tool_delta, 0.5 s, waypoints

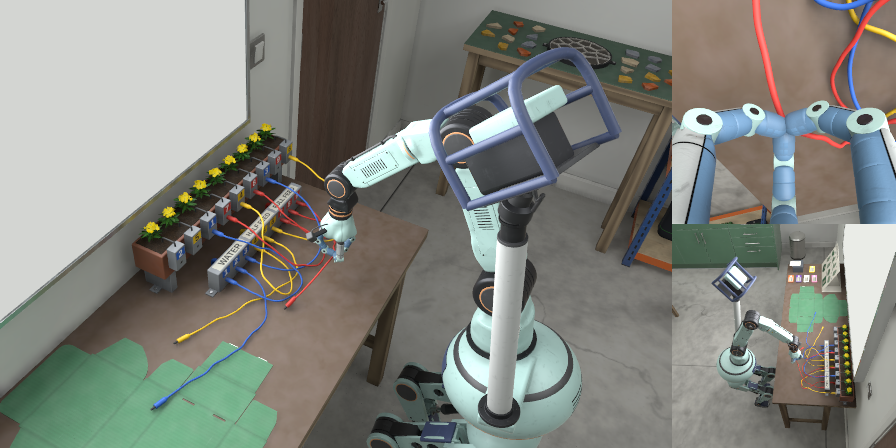R 91 1148 1194, 0 100 0, -16 0 99, 0, tips 0 -6 132, 7 4 133, -7 4 133. Base. Camera 1228, 5 65 75, 100 -8 0

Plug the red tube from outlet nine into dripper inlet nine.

R445510512500500449530t500524477i470483461m531483461 B501500500
